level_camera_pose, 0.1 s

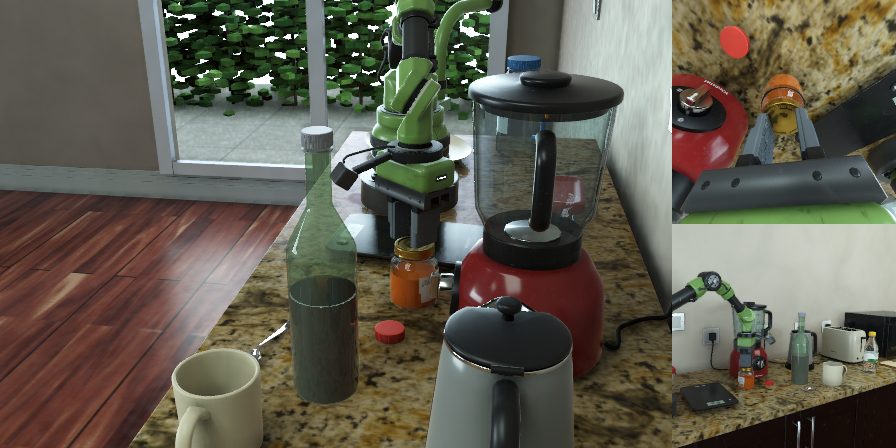R 91 380 869, 0 100 0, -59 0 81, 30. Camera 1316, -1 39 92, 100 3 0
R523595467500600500441500581030

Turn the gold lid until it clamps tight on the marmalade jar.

R523596467500600500441500581030
